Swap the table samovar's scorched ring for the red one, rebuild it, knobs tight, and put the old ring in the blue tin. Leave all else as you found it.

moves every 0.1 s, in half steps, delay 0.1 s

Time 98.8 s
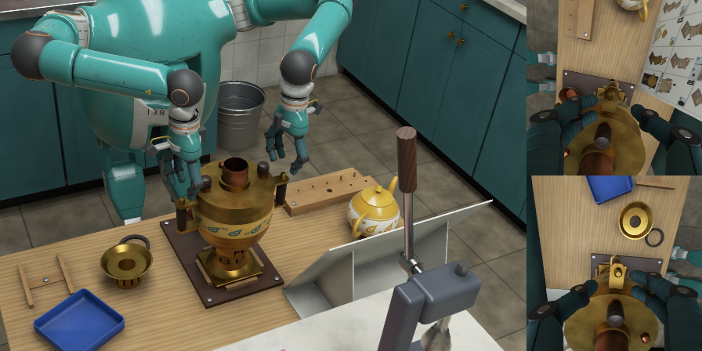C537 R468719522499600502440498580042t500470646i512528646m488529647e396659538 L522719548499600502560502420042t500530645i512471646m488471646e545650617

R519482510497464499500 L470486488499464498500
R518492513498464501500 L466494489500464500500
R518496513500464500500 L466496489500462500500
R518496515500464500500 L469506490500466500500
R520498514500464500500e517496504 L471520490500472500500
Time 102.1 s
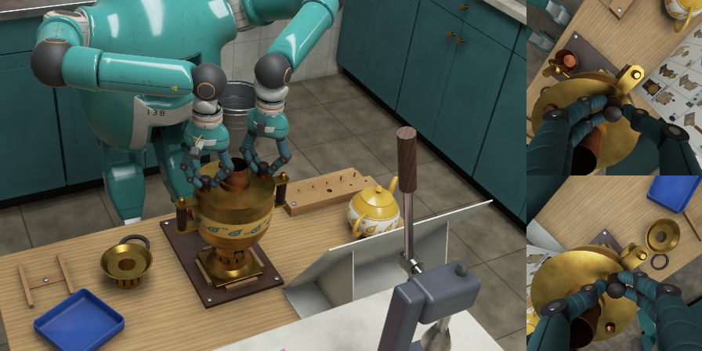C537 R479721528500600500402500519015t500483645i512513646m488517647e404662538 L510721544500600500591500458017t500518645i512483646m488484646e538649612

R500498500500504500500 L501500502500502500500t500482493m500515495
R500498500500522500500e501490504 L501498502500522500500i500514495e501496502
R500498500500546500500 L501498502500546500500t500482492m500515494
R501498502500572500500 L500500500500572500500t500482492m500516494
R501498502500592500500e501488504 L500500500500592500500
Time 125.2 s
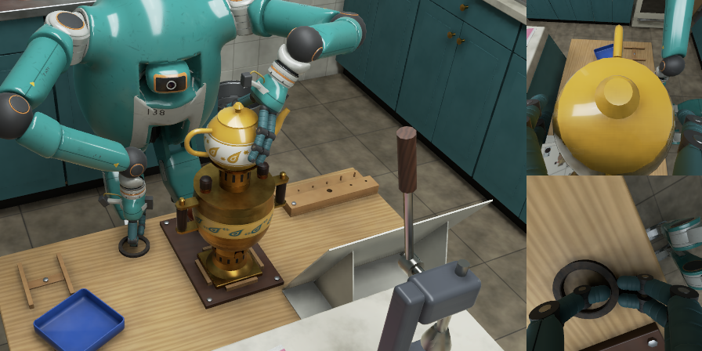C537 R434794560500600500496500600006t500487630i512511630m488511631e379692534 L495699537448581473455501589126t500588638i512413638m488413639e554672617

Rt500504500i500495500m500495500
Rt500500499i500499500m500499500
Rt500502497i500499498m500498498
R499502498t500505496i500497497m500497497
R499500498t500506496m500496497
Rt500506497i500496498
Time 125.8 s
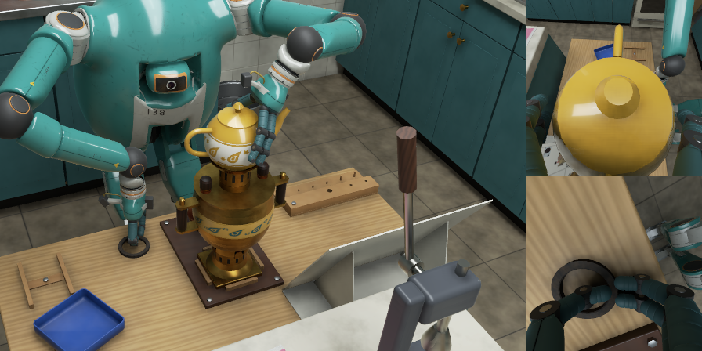C537 R434794560500600500496500600002t500489629i512508630m488508630e379692534 L495699537448581473455501589126t500588638i512413638m488413639e554672617

Rm500495498
hold
hold
R500482500 L514478508
R500464500502500499500 L530454517
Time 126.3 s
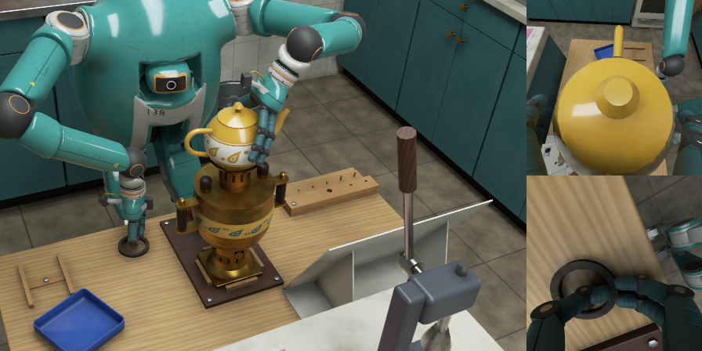C537 R434794560500600500496500600002t500489629i512508630m488508630e379692534 L495699537448581473455501589126t500588638i512413638m488413639e554672617

R499444498502502499500 L543432524
R496434491500506500500 L552426532
R494446468500516500500 L560428541499496498500
R490468446501528502500 L564442551501494497500
R486484435500534500500 L568464562503490497500e531478565
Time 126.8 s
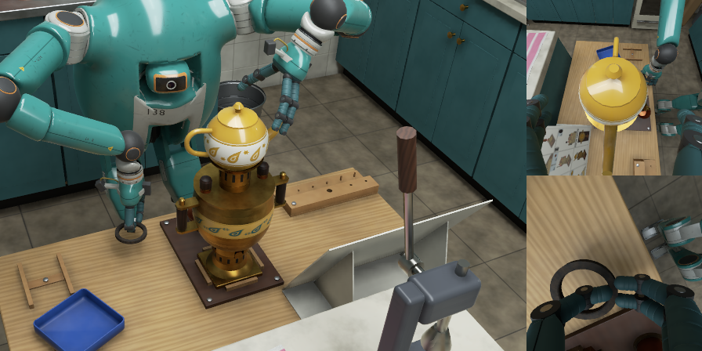C537 R433780556501600500502500600002t500489629i512508630m488508630e373682535 L507682544449581471453502588126t500588638i512413638m488413639e558665625

R485492431500536500500 L572482571504486499500
R486494433500536500500 L569494577504486499500
R487494432500536500500 L566500574503486497500
R486494433500536500500 L553502561503488497500
R486494433500536500500e491492504 L538502545504490499500
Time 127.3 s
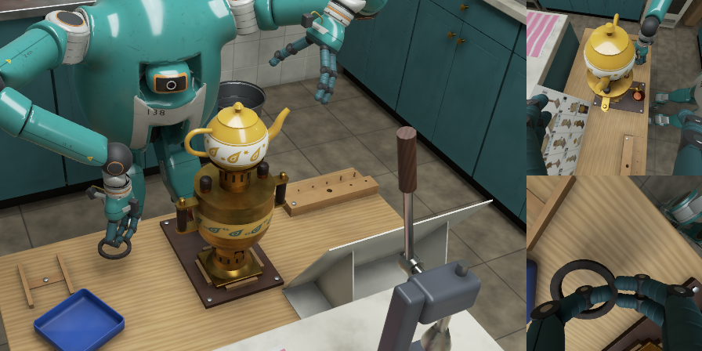C537 R430777538500600500535500594002t500489629i512508630m488508630e365679537 L526677563455583467443501582126t500588638i512413638m488413639e567663646

R486494433500534500500e494492502 L519500523
R487494432500534500500 L507500506
R487496430500536500500
R486494433498536501500
R486494433498536501500
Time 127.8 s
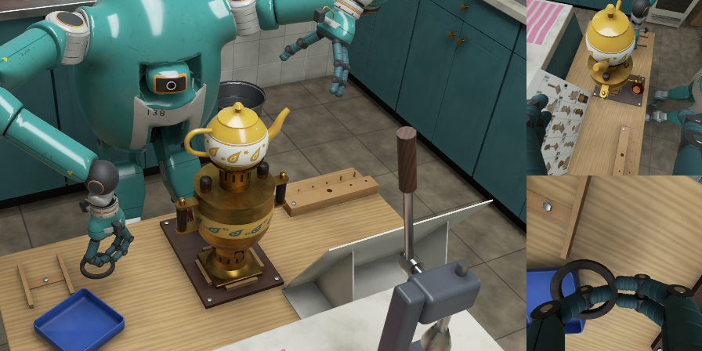C537 R426776520500600501564499577002t500489629i512508630m488508630e364679537 L531677569457584467439500579126t500588638i512413638m488413639e569663653

R486494433500534500500
R487494432500534500500
R488494434497534499500
R486494433497536499500e516502496
R484494434500536500500
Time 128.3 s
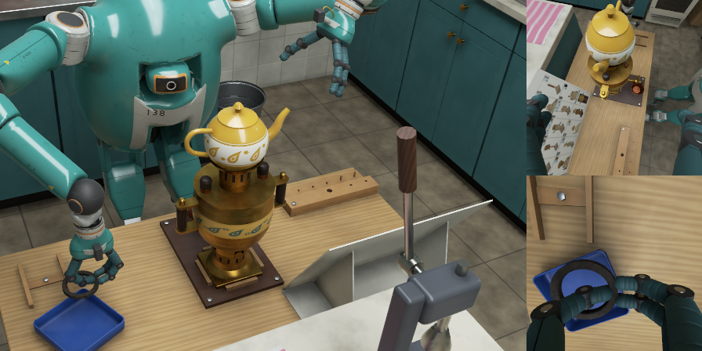C537 R422774501501600500585499552002t500489629i512508630m488508630e365681536 L531677569457584467439500580126t500588638i512413638m488413639e569663652

R487496432500536500500
R488506438500532500500
R491518452498524501500
R494532472498514501500
R498524488
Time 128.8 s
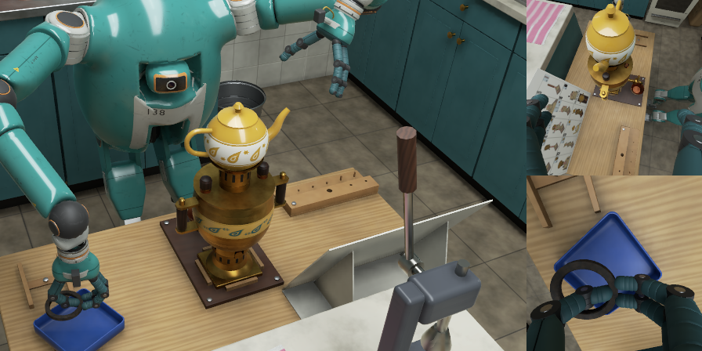C537 R418775485500600500597499524002t500489629i512508630m488508630e372685535 L531677569457584467439500580126t500588638i512413638m488413639e569663653

R499508498
hold
R500500500500500500500
R500500500
R501504502t500505498m500494497
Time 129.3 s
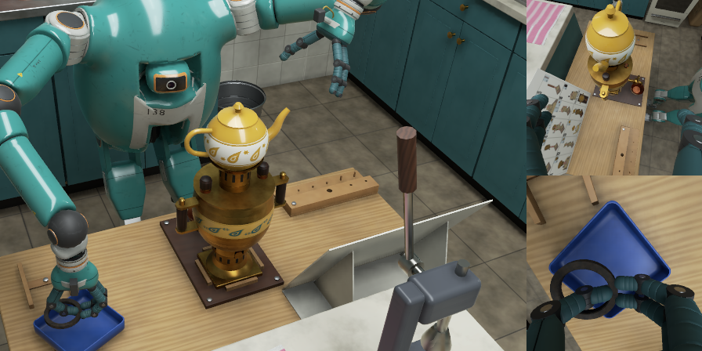C537 R418778483501600500598499521002t500489629i512508630m488508630e373687534 L531677569457584467439500580126t500588638i512413638m488413639e569663653

R501520508
R503540514
R502552510t500504498i500497499m500495497
R500552504t500503498m500496497
R500542500500502500500e518522497
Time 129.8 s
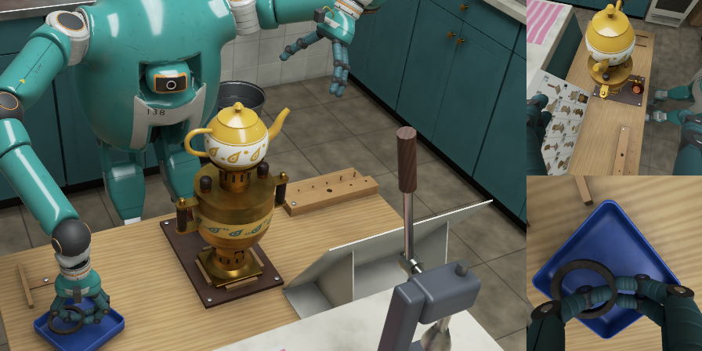C537 R418787485500600500598500522002t500489629i512508630m488508630e374691534 L531677569457584467439500580126t500588638i512413638m488413639e569663653

R502528499
R501512497500500500500
hold
R498500501
hold
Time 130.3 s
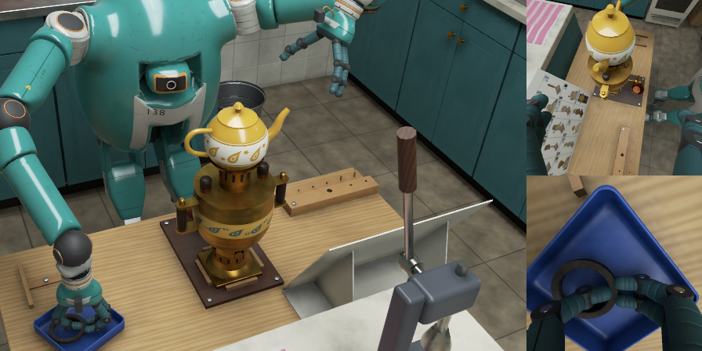C537 R419792485500600500598499521002t500489629i512508630m488508630e377695534 L531677569457584467439500580126t500588638i512413638m488413639e569663653

Rt500503499i500498499m500497498
Rt500501500i500499500m500499500
Rt500499500i500501500m500501500
R500498500t500498500i500502500m500502500
R500494500t500496500i500504500m500504500
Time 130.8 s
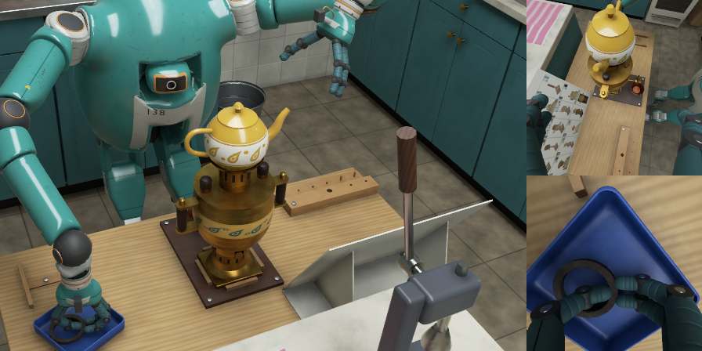C537 R418792485500600500598500521004t500488630i512509631m488509630e377695534 L531677569457584467439500580126t500588638i512413638m488413639e569663653

R502476499t500495500i500505500m500505500
R502456499t500488500i500513500m500513500
R501436502t500483501i500518500m500518500
R498428505t500486501i500516500m500516500
R494422513
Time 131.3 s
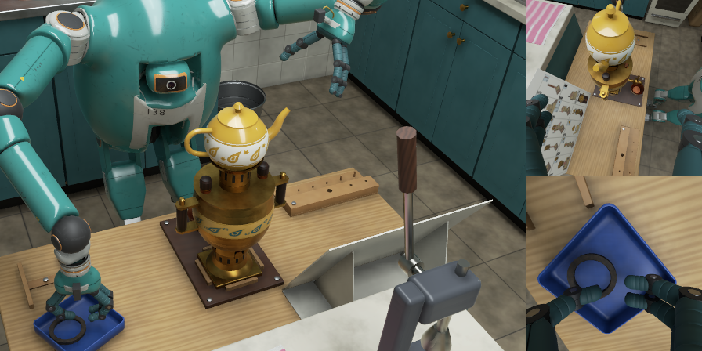C537 R419781486500600500598500521032t500474630i512523631m488523630e374690534 L531677569457584467439500580126t500588638i512413638m488413639e569663653

R488420524e461442510
R483418534e453438518
R480424537
R484438532t500500499
R489460523
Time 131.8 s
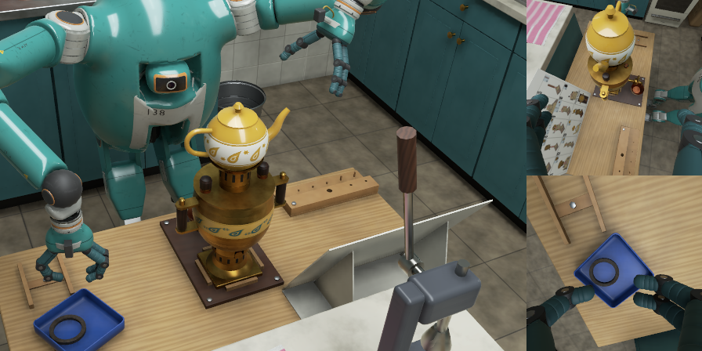C537 R415760493501600500598500521044t500468631i512530631m488530630e362675538 L531677569457584467439500580126t500588638i512413638m488413639e569663653

R495478510
hold
R500500500
L500500500
hold
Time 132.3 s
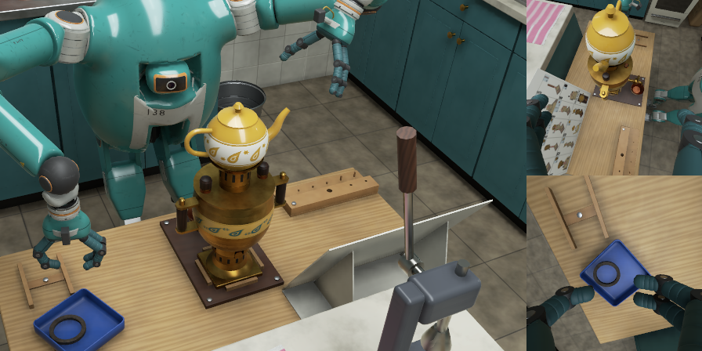C537 R413756495500600500598500521044t500469629i512530631m488530630e359672540 L531677569457584467439500580126t500588638i512413638m488413639e569663652

hold
hold
hold
hold
hold
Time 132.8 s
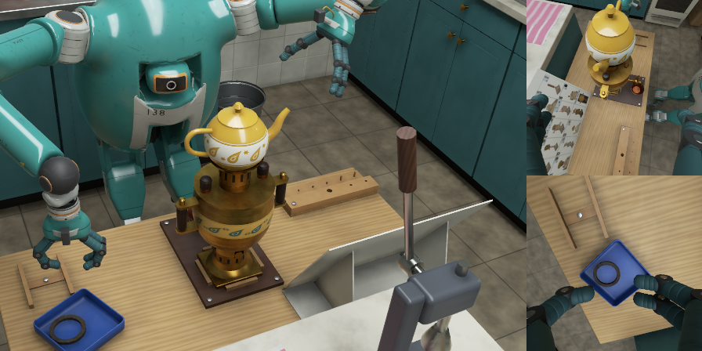C537 R413756495500600500598500521044t500469629i512530631m488530630e359672540 L531677569457584467439500580126t500588638i512413638m488413639e569663653

done
